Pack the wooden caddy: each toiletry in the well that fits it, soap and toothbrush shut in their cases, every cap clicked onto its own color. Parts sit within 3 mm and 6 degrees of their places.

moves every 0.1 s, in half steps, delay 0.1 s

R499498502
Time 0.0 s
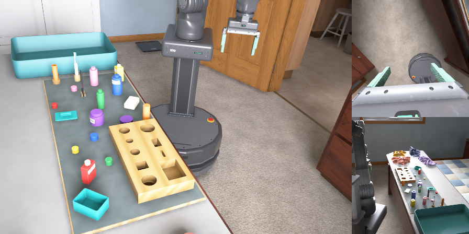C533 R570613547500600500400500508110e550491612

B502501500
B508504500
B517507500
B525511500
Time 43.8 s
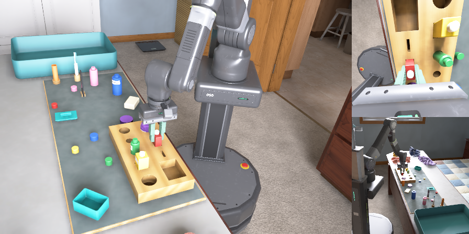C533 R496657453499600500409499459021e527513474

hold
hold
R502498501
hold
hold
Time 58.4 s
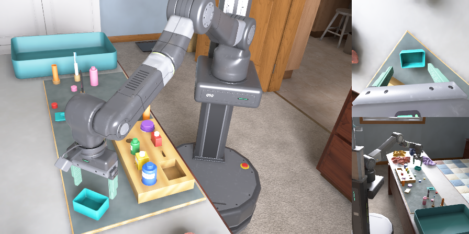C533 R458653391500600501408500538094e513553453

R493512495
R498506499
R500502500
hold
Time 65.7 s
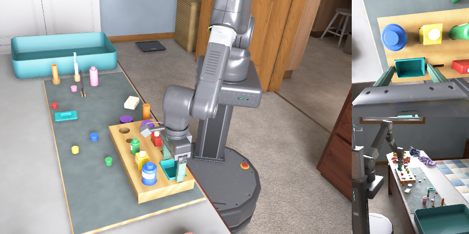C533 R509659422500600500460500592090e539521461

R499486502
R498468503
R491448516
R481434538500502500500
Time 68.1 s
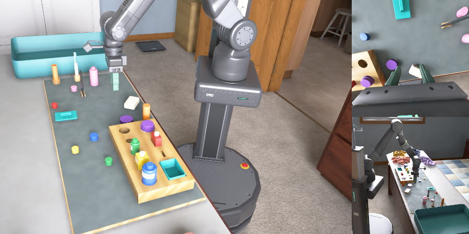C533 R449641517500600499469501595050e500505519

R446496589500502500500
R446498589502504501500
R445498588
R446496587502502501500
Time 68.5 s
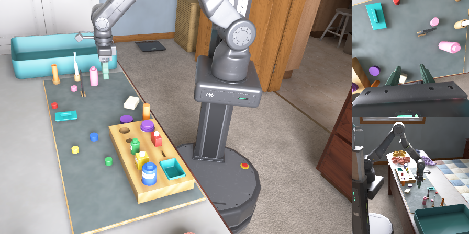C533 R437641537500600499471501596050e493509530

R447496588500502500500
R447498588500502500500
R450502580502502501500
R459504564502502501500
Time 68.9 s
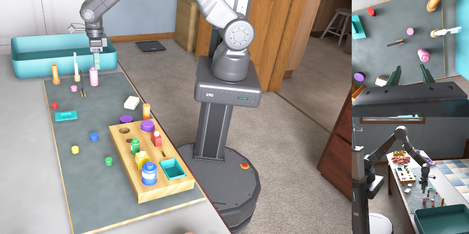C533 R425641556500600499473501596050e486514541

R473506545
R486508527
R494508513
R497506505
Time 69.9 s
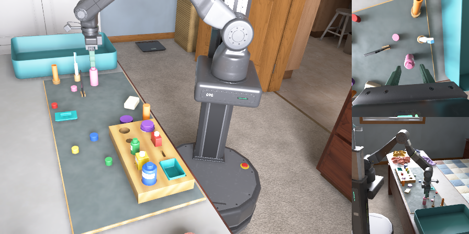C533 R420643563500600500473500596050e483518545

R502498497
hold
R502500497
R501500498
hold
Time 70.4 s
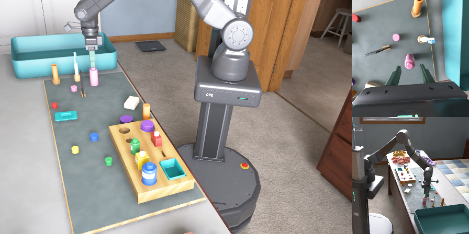C533 R421643563500600500473500596050e483518544

R501500498
R504512498
R504526498
R504540498
R503546500
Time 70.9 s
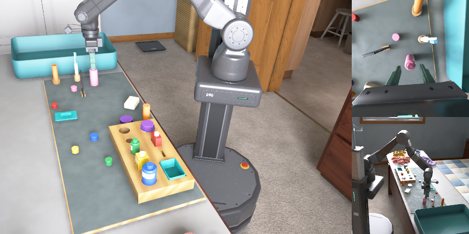C533 R421647563500600500473500596050e480521544

R503540500
R503526500
R503512500
hold
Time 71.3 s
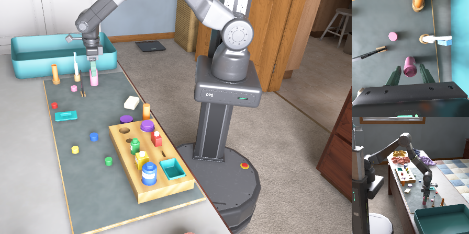C533 R421655563500600500473500596050e477525545

hold
R501498498500500500479
hold
hold
hold
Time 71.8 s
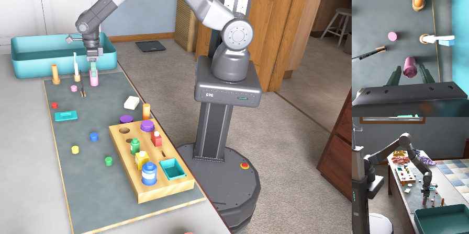C533 R421655563500600500473500596033e477525545

hold
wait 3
R507480490
R515462476
R527458448
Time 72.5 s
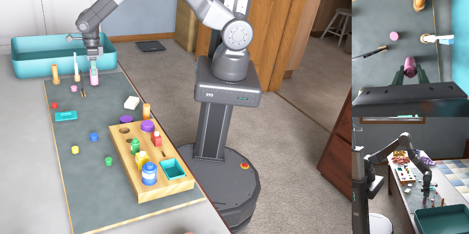C533 R422653561500600500473500596033e478524544

R539466425
R545478412
R548486409
R549490407
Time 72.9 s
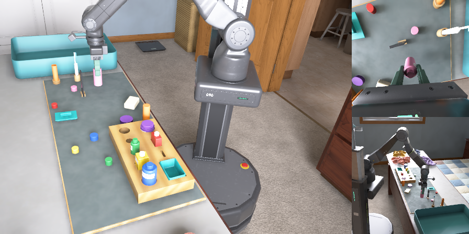C533 R431646542500600500473500596033e487514533

R549492407499500502500
R548492409498500503500
R548492409498500506500
R546490408498500506500
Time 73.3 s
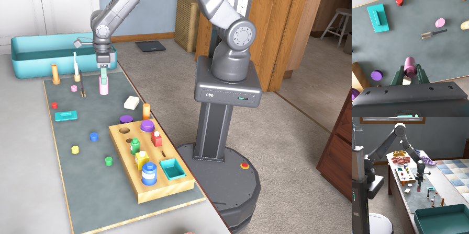C533 R442645522497600500473500596033e495509521

R546490408498500506500
R545492409497500505500
R548492409497500505500
R548490409497500508500
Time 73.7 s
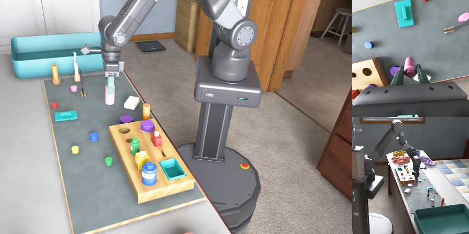C533 R452643502493600498474500596033e504506510

R548490409497500508500
R547492410498500506500
R547492410498500503500
R547494410498500503500
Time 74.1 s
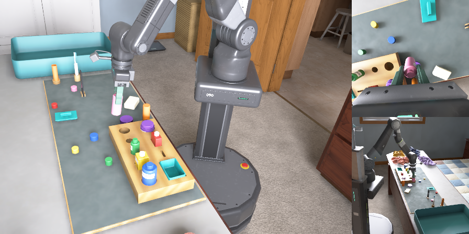C533 R462642482488599497474500596033e513504499

R544498418
R534508438
R522512462
R510508483
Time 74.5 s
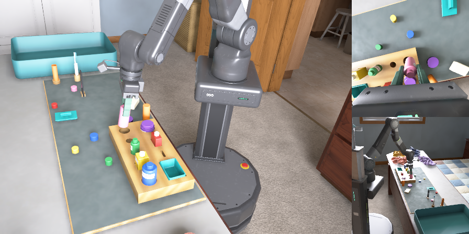C533 R469643468487599497474500596033e518505491

hold
hold
hold
hold
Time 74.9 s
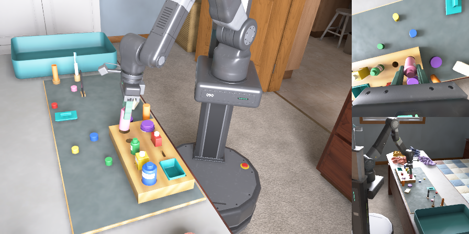C533 R469644467487599496474500596033e518506491

hold
R502498504
hold
hold
R503498502
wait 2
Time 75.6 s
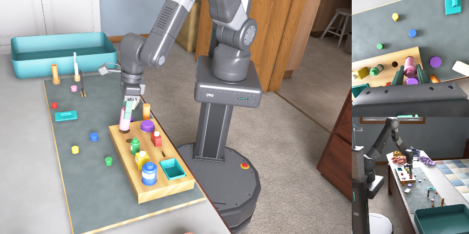C533 R469644467487599496474500596033e518506491

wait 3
R502502501500500503500
R503508500
R503510500
R500508500
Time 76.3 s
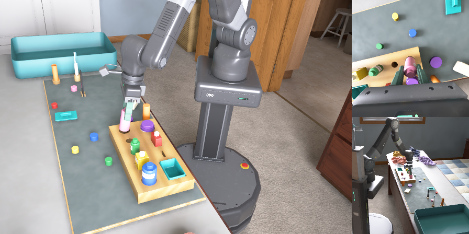C533 R469645467486599497474499596033e518507490

R503504502
hold
R500500503502500494500
R496502499505500486500
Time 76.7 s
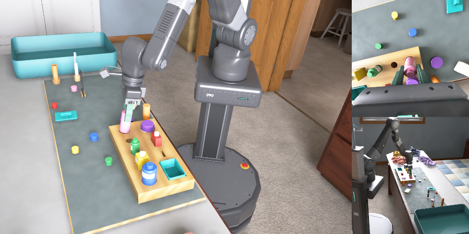C533 R469646467488599497474499596033e517507489

R494504498506500482500
R496506499504500483500
R497516500501500491500
R500528500
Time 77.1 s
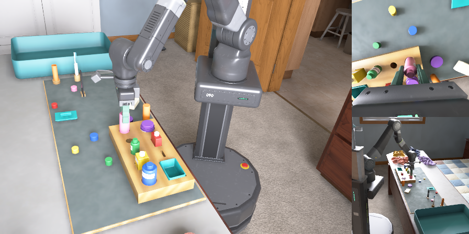C533 R468649467499600500474499596033e512511488

R502528501
R502520501
R502510501
hold
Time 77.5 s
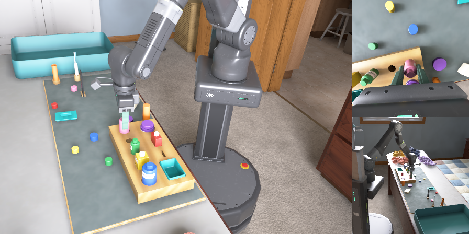C533 R468653467499600500473499596033e510514486

hold
R502500501500500500513
hold
hold
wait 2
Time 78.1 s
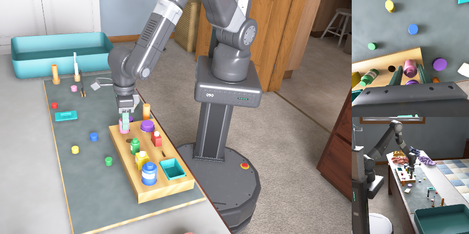C533 R468654467499600501473499596046e510514486

hold
R502488501
R502468501
R495448511
R479434527500498500500
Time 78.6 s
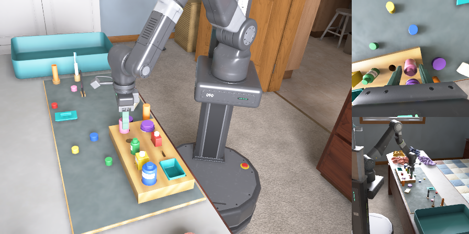C533 R468649467499600500473499596046e512510489

R459440547498496499500
R442464564498494499500
R432484575500492500500
R430492578501492498500
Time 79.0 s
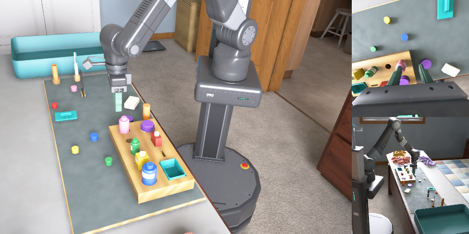C533 R457639478500600500470500595046e508507500

R430496578500492500497
R430498578500492500500
R430496578502492501500
R430496578502492501496
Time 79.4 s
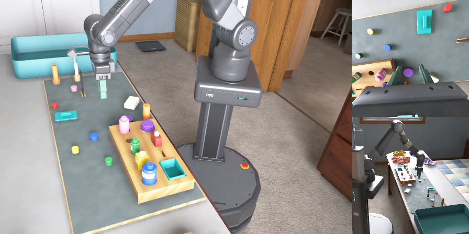C533 R441638495501600499464501593043e499509509

R430496578500490500497
R430496578500490500500
R430496578502490501500
R430496578502492501500
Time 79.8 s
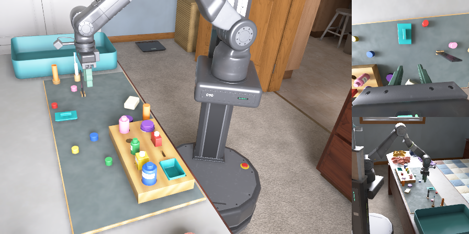C533 R425638512501600500457501590040e490514518

R430496578500492503500
R431496576499490502500
R431496576500490500500
R428496577502492501500
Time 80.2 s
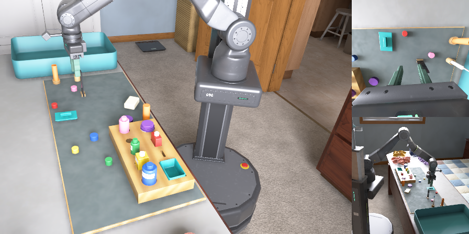C533 R410637529501600499451501587040e481522528

R428496577502492501500
R431496576500492500500
R431500576499492502500
R431502576500494503500
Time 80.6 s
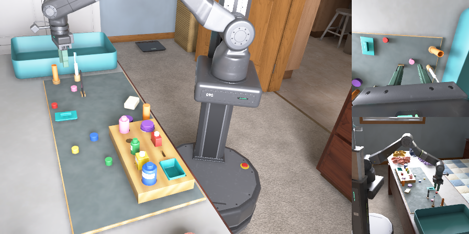C533 R394637546501600499445501584040e472533537

R438508566502494501500
R451518551
R468522534500498500500
R486520517
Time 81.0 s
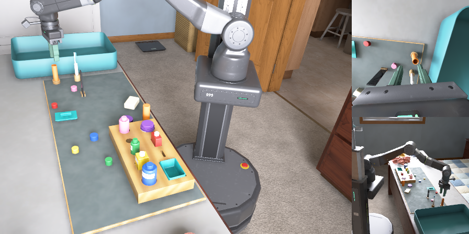C533 R381640559501600500443501582040e465547543

R497514505
R500508500
R500506500
hold
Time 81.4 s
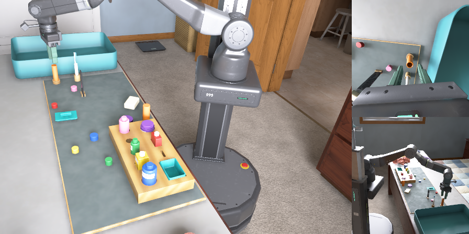C533 R380643561501600500442501582040e464549543

hold
hold
hold
R504498498
R503498495
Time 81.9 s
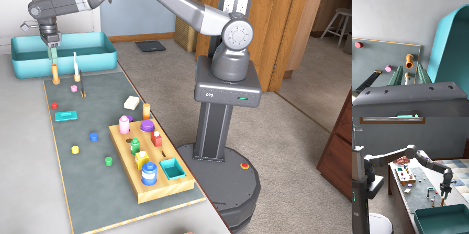C533 R380643561501600500442501582040e464549543

hold
hold
hold
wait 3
R503510500
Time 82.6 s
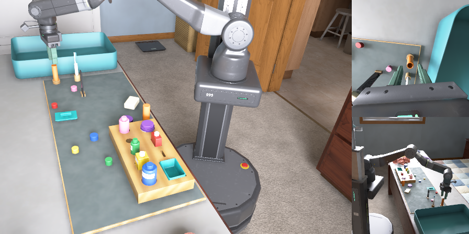C533 R380643561501600500442501582040e464549543

R503522500
R503534500
R503536500
R503530500
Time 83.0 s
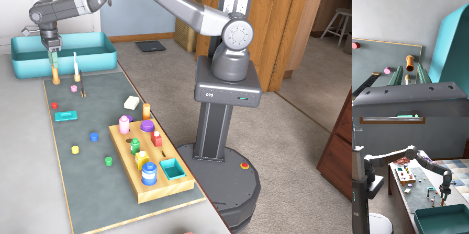C533 R380650561501600500442501582040e462552543

R503520500
R501508498
R501502498
R503498500502500501477
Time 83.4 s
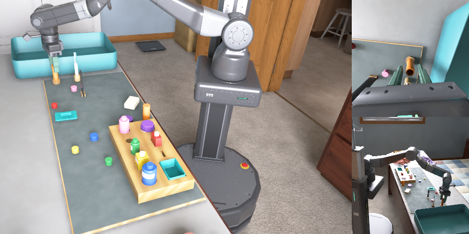C533 R380653561501600500442501582040e462554543

R503498500
hold
hold
hold
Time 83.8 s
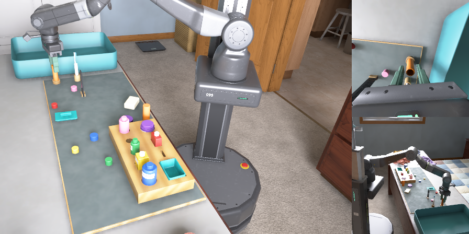C533 R380653561500600500442500582021e462554543

hold
hold
R503498500500500500496
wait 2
R502474497
R510452490500498500500
R535450464499496502500
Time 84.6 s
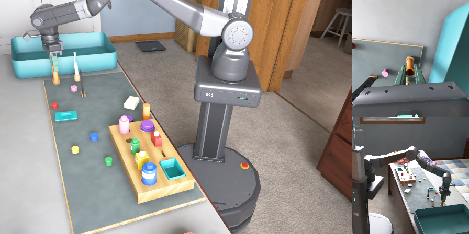C533 R380649560500600500442500582021e463550543

R558460438500494500500
R569468424500492500500
R571476421500490500500
R574478420498490499500
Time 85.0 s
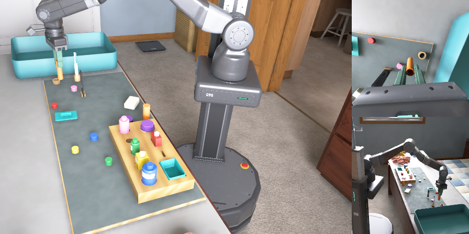C533 R393642547499600500438500578021e473532534

R574478420500490497500
R573478422500490500500
R573478422499490502500
R573478422497488500500
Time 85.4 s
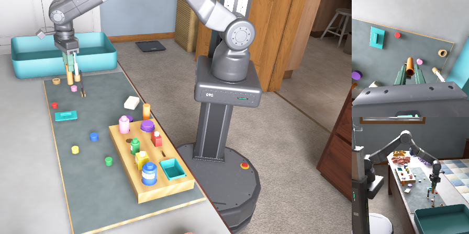C533 R408637530499600500432500573021e483519525

R573478422496488499500
R571478421494488501500
R571478421496488502500
R573478422496488502500
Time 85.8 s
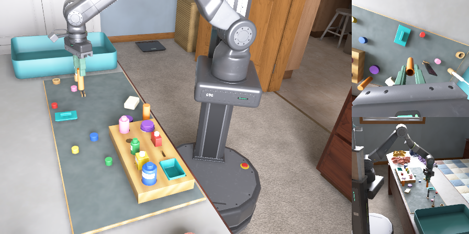C533 R424633512498600497426501567021e495510518

R573478422494488501500
R571478421493488503500
R571478421495488504500
R573478422495488504500
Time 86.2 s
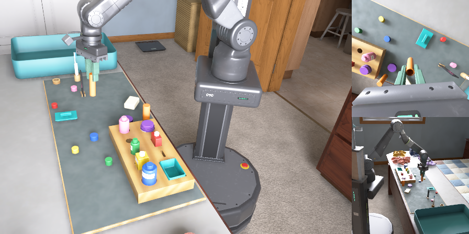C533 R440628495497600493420501560021e507502512

R573478422494488501500
R571478421494490501500
R571478421495490504500
R573480422495488504500
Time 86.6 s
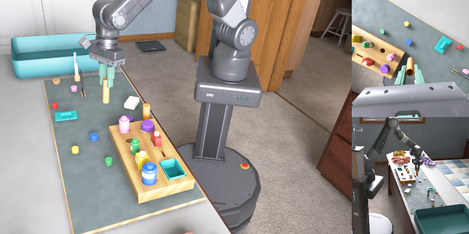C533 R455624477495599490415502553021e519497507

R572486423496488502500
R569506427496490502500
R563532432496492502500
R544564452497492500500
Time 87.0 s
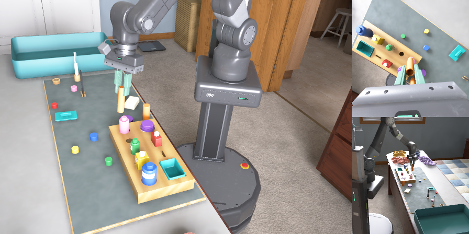C533 R470623461494599487411501546021e527497500

R526582474499492502500
R511574491
R503550500499498502500
R500524503
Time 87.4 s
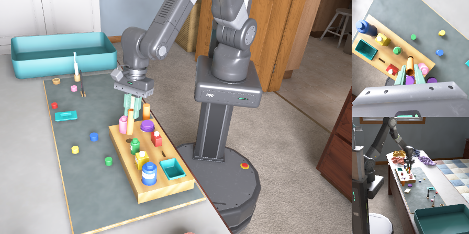C533 R475639455494599486409500542021e522504490

hold
hold
hold
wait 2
R502498504
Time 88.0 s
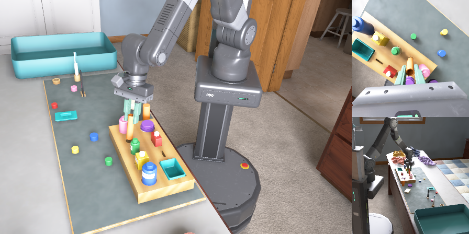C533 R475641455493599485409500542021e521505490

hold
hold
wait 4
R500504500
R501508498501500498500
